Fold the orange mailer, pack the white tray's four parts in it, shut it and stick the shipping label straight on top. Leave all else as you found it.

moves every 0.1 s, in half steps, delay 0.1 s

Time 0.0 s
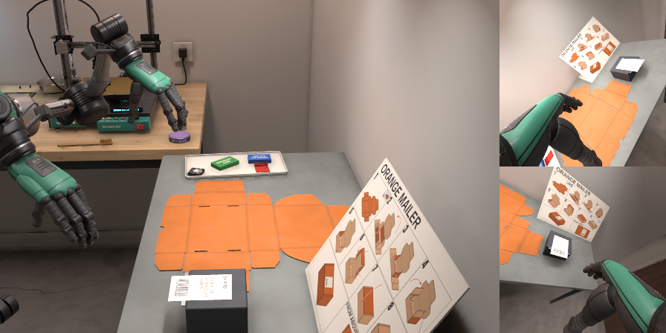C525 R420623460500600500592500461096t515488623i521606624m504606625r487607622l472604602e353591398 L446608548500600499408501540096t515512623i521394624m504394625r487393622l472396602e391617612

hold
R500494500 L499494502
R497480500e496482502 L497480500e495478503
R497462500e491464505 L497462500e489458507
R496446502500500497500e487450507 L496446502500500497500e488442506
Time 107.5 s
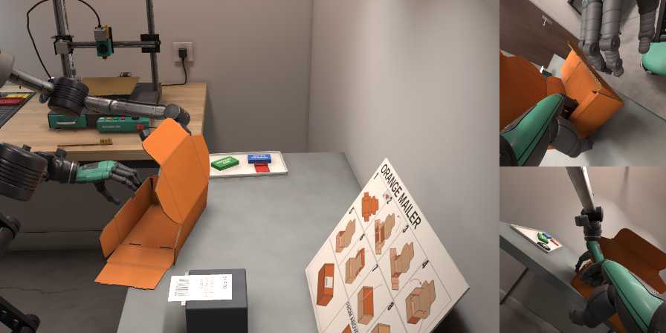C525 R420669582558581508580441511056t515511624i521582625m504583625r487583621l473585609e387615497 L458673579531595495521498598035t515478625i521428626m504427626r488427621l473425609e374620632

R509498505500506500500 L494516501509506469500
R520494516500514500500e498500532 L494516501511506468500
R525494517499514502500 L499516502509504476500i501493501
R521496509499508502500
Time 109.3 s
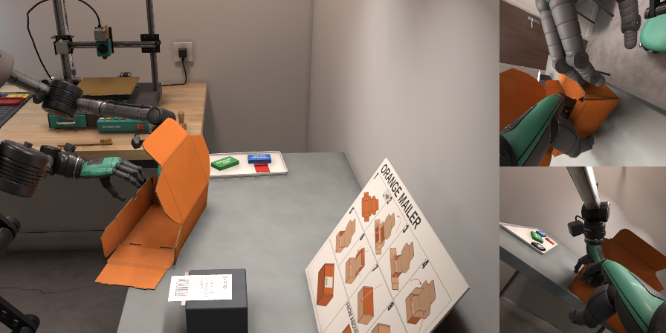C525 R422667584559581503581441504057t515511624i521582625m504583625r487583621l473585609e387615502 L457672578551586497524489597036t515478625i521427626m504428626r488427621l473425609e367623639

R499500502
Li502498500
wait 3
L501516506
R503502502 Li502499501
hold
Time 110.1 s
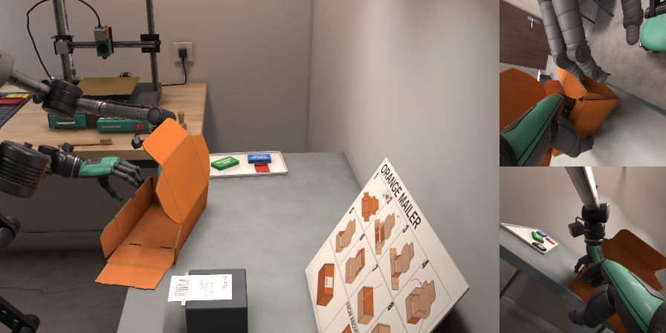C525 R421667584559581503581441505056t515511624i521582625m504582625r487583621l473585609e387615502 L457672578551586497524489597036t515478625i521427625m504428626r488427621l473425609e367623638

hold
R501494496502500501500i500501500m500501500
R487464474506500512500t500494500i500507500m500506500r500506500l500503500e513480464
R476432447510502526500t500488500i500512500m500512500r500512500l500508499e520466427
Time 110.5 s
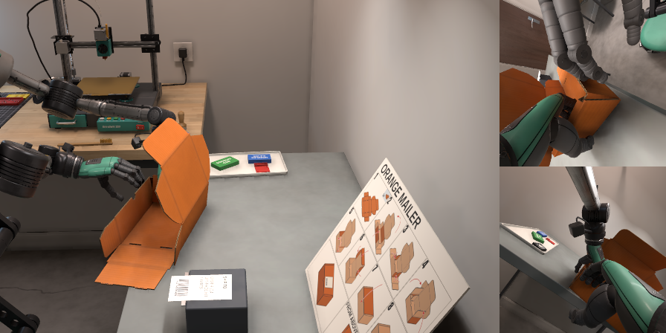C525 R421666584558581504581442504057t515511624i521583625m504583625r487583621l473585609e388614499 L457672578551586497524490597036t515478625i521427625m504428626r488427621l473425609e367623638

R486424415516504541500t500484500i500514500m500516500r500513500l500511497e515460379
R505438388521504550500t500483499i500513500m500517500r500517500l500512495e497460344 Li502500501
R515454372528502551500t500484496i500517496m500517497r500518498l500512494e469460321
R513468365535504543500t500483493i500517492m500516494r500518494l500513492e440462316 Li502500500
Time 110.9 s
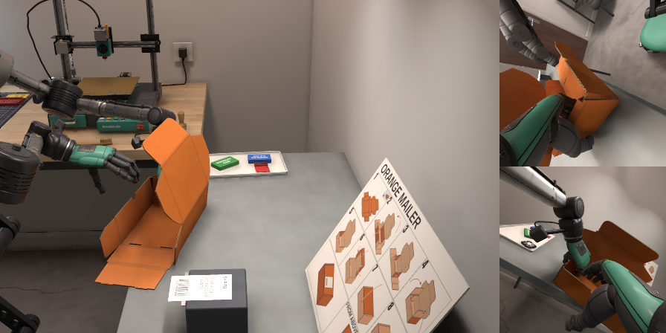C525 R418653566533594514595467497096t515491624i521602625m504603625r487603622l473599605e387606471 L457672578551586497524490597036t515478625i521427626m504428626r488427621l473425609e367623638

R513482362538506533500t502483491i500519489m500515491r500516490l500515489e409464320
R513494362540506524500t500483489i500516488m500517488r501515489l498515487e382462334
R516502362542506518500t498486488i500513489m500511491r500514489l497515485e363454355
R520504363544508515500t499492492i500508493m500509493r500509493e356448382
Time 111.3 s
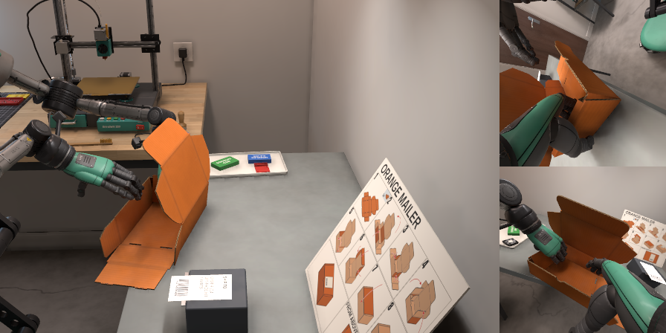C525 R420650542514592535599489489096t516472615i521622615m504621616r487622612l473613596e373600444 L457672578551586497524490597035t515478625i521427625m504428626r488427621l473425609e367623638

R533502365545508508500t500496496i500505496m500505496e367450417
R550500373546510501500l498505494e393454445
R577500400541510497500l499503496e448476476
R594500434533508493500t500500499r500500499l499503496
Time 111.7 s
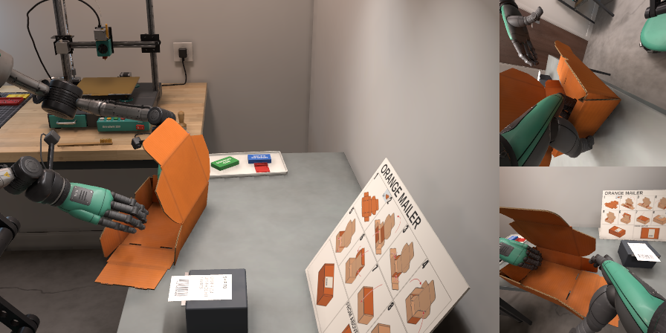C525 R427650513513576564598500481096t515464607i521630607m504630608r487631605l470623586e345589425 L457672578551586497524489597035t515478625i521427625m504428626r488427621l473425609e367623638

R571500469519506495500
R532500489
Li501500501
R500500503500500500500
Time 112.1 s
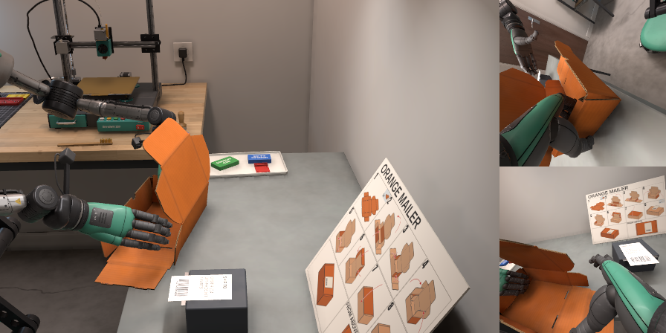C525 R439649507516567572598500478096t515464606i521630607m504630608r487630604l470623586e346590425 L457672578551586497524490597036t515478625i521427625m504428626r488427621l473425609e367623639

hold
hold
hold
hold
hold
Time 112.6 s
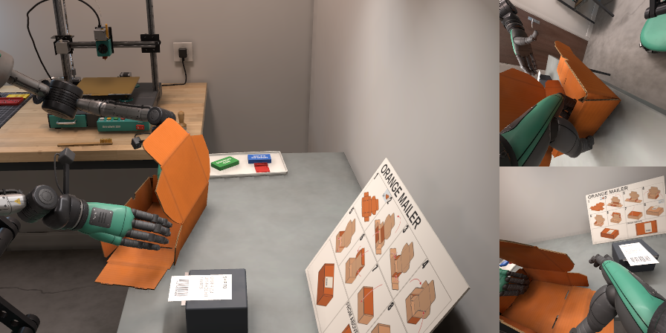C525 R438649507516567573598500478096t515464606i521630607m504630608r487630604l470623585e346590425 L457672578551586497524489597035t515478625i521428625m504428626r488427621l473425609e367623639

R502502504
hold
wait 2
Rt505503507i504505498m500495507r499495506l496494507
Rm500492507r499491507l499491510
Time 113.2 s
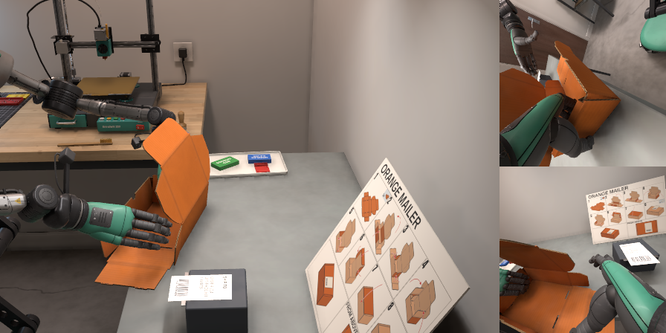C525 R438650508516567573598500478096t515464606i521630607m504630608r487630604l470624585e346591425 L457672578551586497524489597035t515478625i521428625m504428626r488427621l473425609e367623639

Rt502505506i503505497m499488506r498485508l499492508
Rt498503502i502505496m499488506r497484507l500488510
Ri501505495m498484504r495484506l495486510
Rm500484503r497484504l495486509
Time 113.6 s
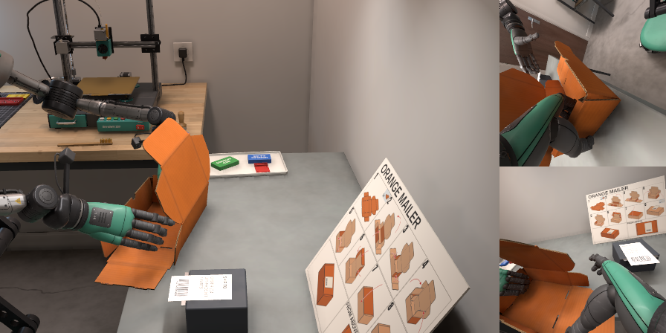C525 R438650508516567573598500478096t518469614i526638603m503616618r484613615l467610599e346591425 L457672578551586497524489597035t515478625i521428625m504428626r488427621l473425609e367623639

Rm501484502r499484503l496485507
Ri500501500m501484501r501484502l497484506
Rm501484500r502484501l500485505
Rm501484499r502484500l503485503
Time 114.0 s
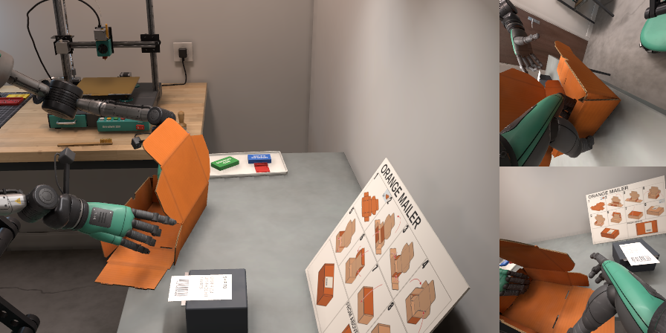C525 R438650508516567573598500478096t517470615i526641600m503594620r482591619l461589609e346591425 L457672578551586497524489597035t515478625i521428625m504428626r488427621l473425609e367623639

Rm501485497r502484498l505486502
Rm500485496r502485497l505486501 Li502501500
R506502505498502503500m500486495r502485496l505486500
R516514528484506520500m500486494r502486495l506487499
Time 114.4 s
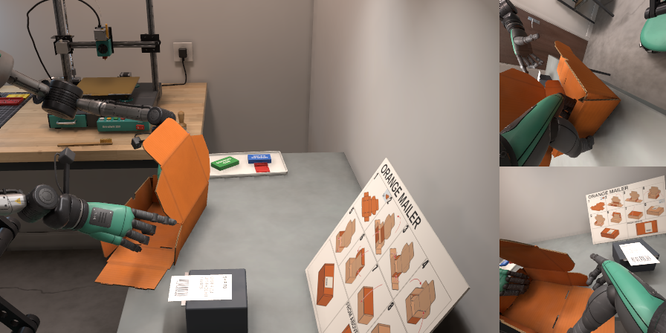C525 R438650507516567572598500478096t517470614i526641601m504574616r485571616l467571612e347591425 L457672578551586497524489597035t515478625i521428625m504428626r488427621l473425609e367623638

R523526557470512538500m501487494r502486494l506487498
R523534574469510539500m501488493r502487493l506487497
R518538571472506529500m500489492r502488492l505487496 Lt500501500
R512536556480502515500m500490491r502489492l505488495
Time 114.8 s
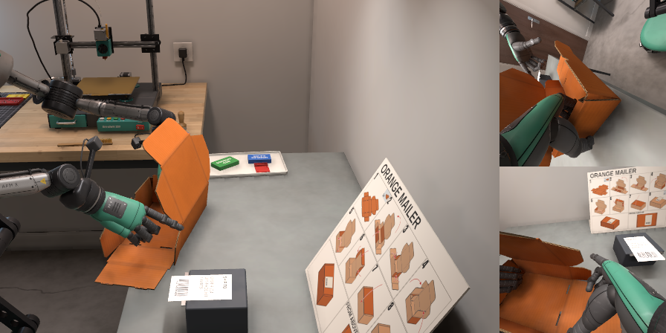C525 R442656518504580559594517470096t517470615i526641601m505557608r488553608l475553609e364593435 L457672578551586497524490597035t515478625i521428625m504428626r488427621l473425609e367623638

R509528540488500506500m500490491r501490491l505488494
R505518522i500500499m501491490r501490490l504491494
R504506511499500502500i501503496m500492490r500491490l503494495
Ri502503495m500493489r501492489l502496496 Lt500499500i501499501
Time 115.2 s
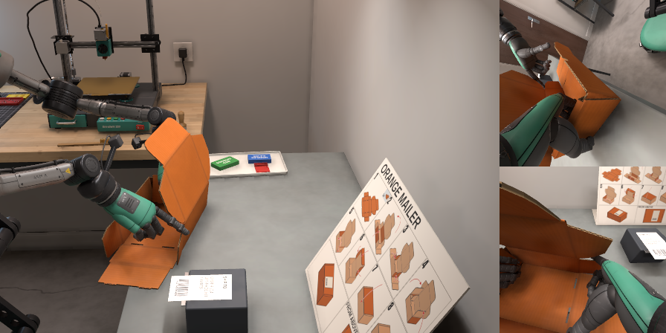C525 R443661524501585553593519468096t517470614i525640601m505546597r489540598l480540603e370596440 L458672578551586497524489597036t515479625i521429625m504428626r488427621l473425609e367623638

Ri503502497m500494489r501493489l502497496
R503500500i503499501m501495490r502494489l502498496
Ri502497504m501495491r501497491l502498496 Li502498501
R498502499497500500500i501495506r500499493l502499496
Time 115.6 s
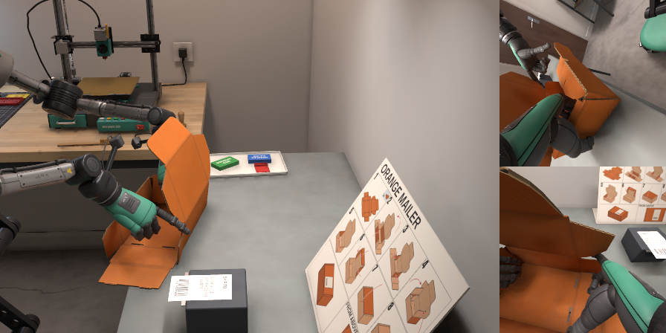C525 R443661525500585553593520468096t517470614i527643597m505537583r491531584l481535597e370596440 L457672578551586497524489597035t515479625i521429625m504428626r488427621l473425609e367623639

R493506499496502499500i499495506r500501494l502499496
R487508500496502499500i498495506m500499500r500501495l502499496
R485508503496502499500i497499501l502499496 Li502497501
R482506506496502502500i495500500l502499496
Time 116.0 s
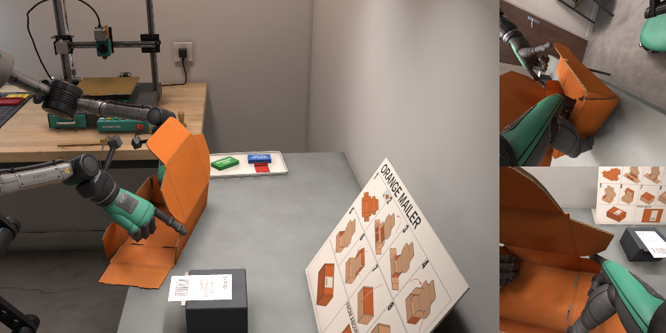C525 R441661524502586552593518467096t517470614i528639602m506534578r491531575l482533591e369596440 L457672578551586497524489597035t515478625i521429625m504428626r488427621l473425609e367623639

R483506509496502502500i493505494r500500499l502499496
R487508507i493505494l502499496
Ri495505494l501499496
Ri499505494l501499496
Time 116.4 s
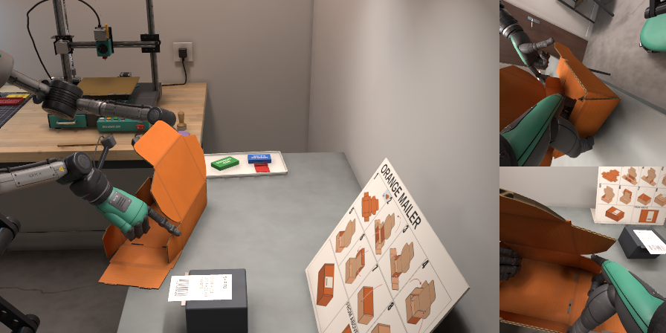C525 R438662525503587549592516466096t517470614i523642599m506534578r491531573l482531587e369597440 L457672578551586497524489597035t515478625i521429625m504428626r488427621l473425609e367623639

Ri504504494l502500496 Li502497501
Ri509504494l502500496
Ri512503495l502500496 Li502496501
Ri508501497l501500496
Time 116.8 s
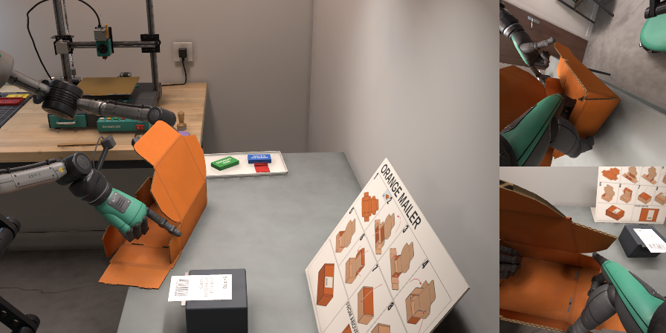C525 R438662525502587549592517466096t517470614i526646594m506534578r491531573l482531582e369597440 L457672578551586497524489597035t515478625i521429626m504428626r488427621l473425609e367623639

Ri499497504l501500496
Ri494493509l502500496
Ri494494508l502501496 Li502496500
Ri492492509l502501496 Li502495500
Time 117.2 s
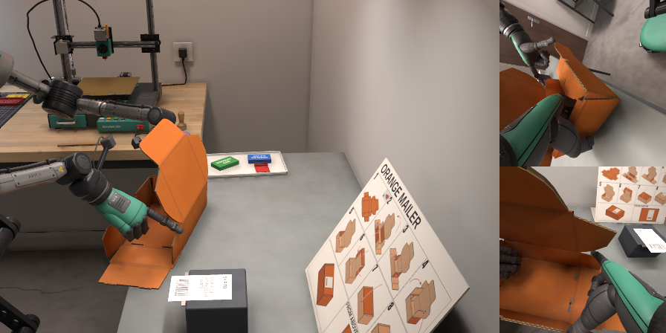C525 R438662525502587549592517466096t517470614i530645595m506534578r491531573l481530578e369597440 L457672578551586497524489597035t515478625i521428626m504428626r488427621l473425609e367623639

Ri491489511l501501496
Ri491488510l501501496
R500502500l501501496
Ri499497502l501501495
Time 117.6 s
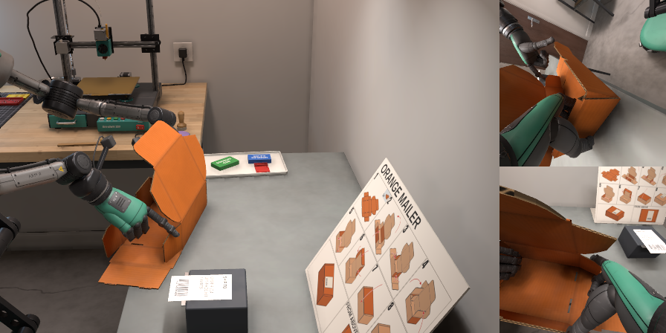C525 R438662525503587549592517466096t517470614i521634606m506534578r491531572l481531573e369597440 L458672579551586497524489597036t515478625i521428625m504428626r488427621l473425609e367623639

Ri506505496 Li502496502
Ri512509492
Ri513509490
Ri513508489
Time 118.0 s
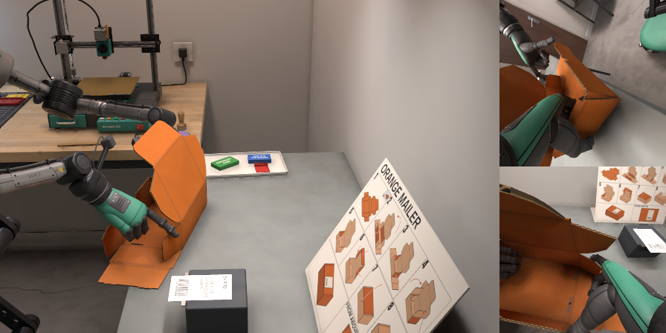C525 R438662525502587549592517465096t517470614i529641600m506534578r491531573l481532569e369597440 L457672578551586497524489597035t515478625i521428625m504428626r488427621l473425609e367623639

Ri501502497
Ri493497504
Ri491495507
Ri494497504
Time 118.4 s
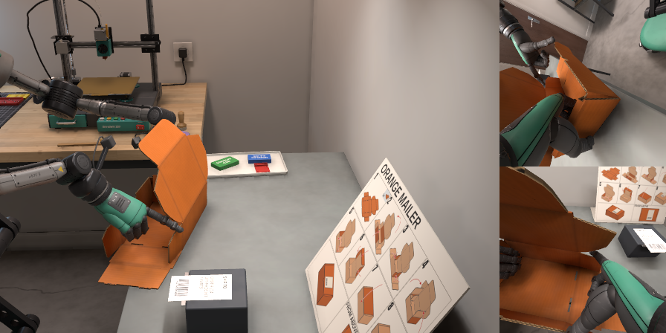C525 R438662525502587549592517466096t517470614i531643597m506534578r491531573l481532569e369597440 L457672579551586497524489597035t515478625i521428626m504428626r488427621l473425609e367623639

Ri493495506
Ri492493507
Ri492492507
Ri496494505
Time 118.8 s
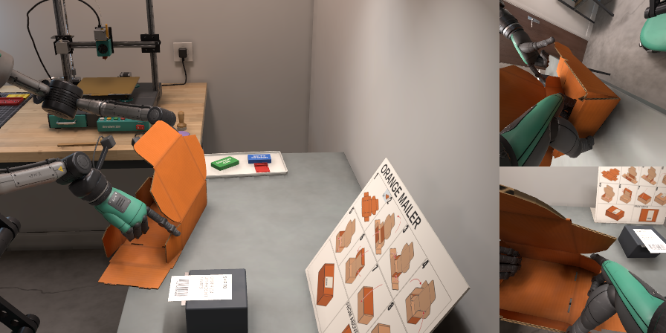C525 R438662525502587549592517466096t517470614i524640602m506534578r491531573l481532569e369597440 L457672579551586497524489597035t515478625i521428626m504428626r488427621l473425609e367623639

Ri501499501
Ri507504497
R502504501498500499500i511507493
R503512505497500490500i513507491 Li502495501
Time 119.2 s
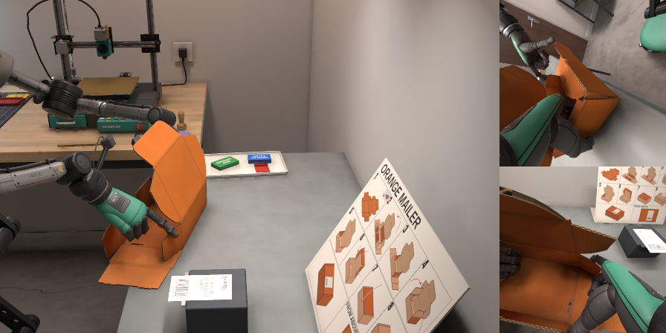C525 R438662525502587549592517465096t517470614i525640601m506534578r491531573l481532569e369597440 L457672578551586497524489597035t515478625i521428626m504428626r488427621l473425609e367623639

R505522509494500482500i509504494
R504526511492500478500i498501499e504518511
R505524509492498478500i492498503
Rt498504503i492497504
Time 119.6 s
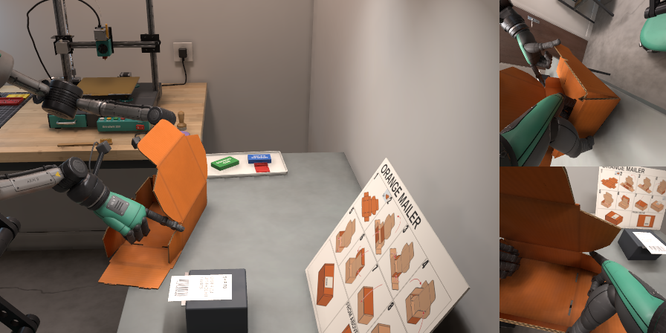C525 R438665527511588546594506465096t518467613i535645595m506534578r491531573l481532569e370600441 L457672579551586497524489597035t515478625i521428626m504428626r488427621l473425609e367623639

R503520502t495508505i496497504
Rt492510505i496496504 Li502495500
R506520502495504496500t491509504i495494506 Li502494500
Rt490510505i495495505
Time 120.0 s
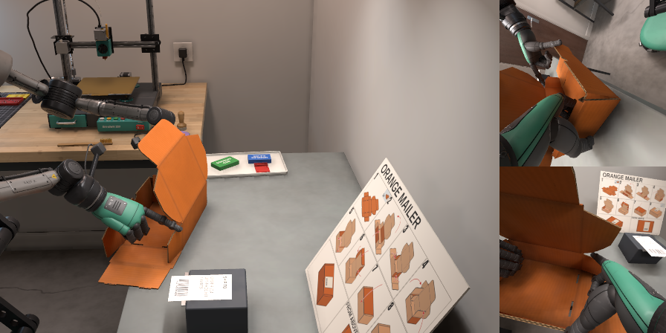C525 R438665527514588546594502467096t520468614i527643598m506534578r491531573l481532569e369600441 L457672579551586497523489597035t515478625i521428625m504428626r488427621l473425609e367623638

Rt491512506i496494505 Lt500501500
Rt491514506i498495504
Rt498507503i500492508
Rt506509505i502495506 Li503495502
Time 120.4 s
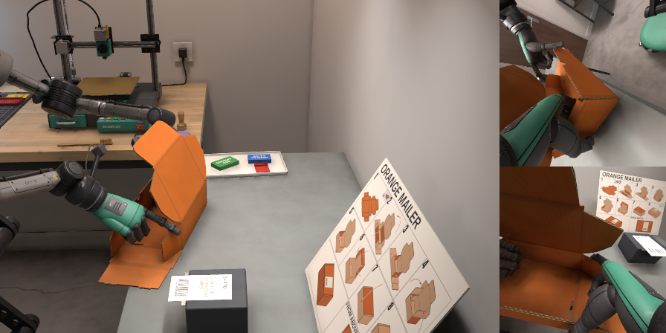C525 R439666527515588545594501466096t511474617i523639602m506534578r491531573l481532569e370600442 L457672579551586497523489597036t515479625i521427625m504428626r488427621l473425609e367623638

Ri504495506
Ri504493507
Ri503488510
Ri501490509 Lt500499500i502495501
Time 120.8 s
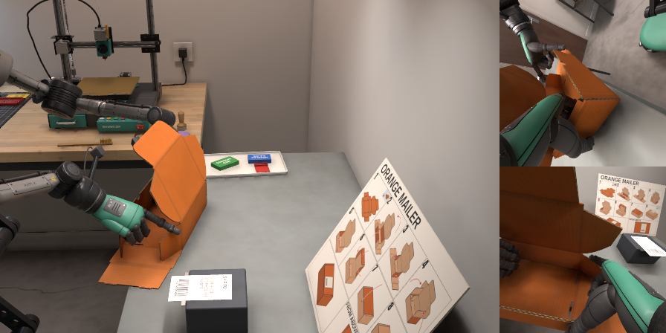C525 R439666527518588544594499465092t516479620i527638604m506534578r491531573l481532569e370601442 L457672579551586497524489597036t515479625i521428625m504428626r488427621l473425609e367623638

Ri498491507
hold
hold
hold
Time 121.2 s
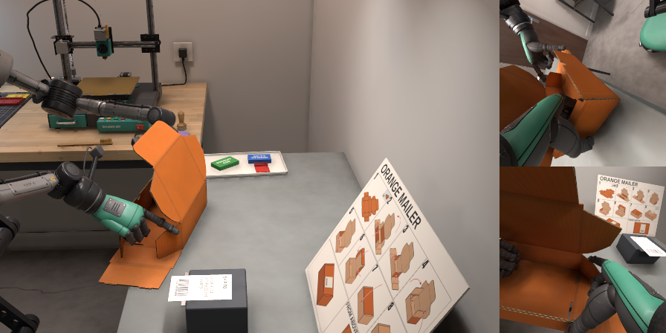C525 R439666527518588544594498465089t516479620i527632609m506534578r491531573l481532569e370601442 L457672579551586497524489597036t515479625i521428625m504428626r488427621l473425609e367623638

hold
hold
R502506501 L502508504496498502500i500499501m500506500r500505500l500505500
R500502500 L503500505489498504500i500499500
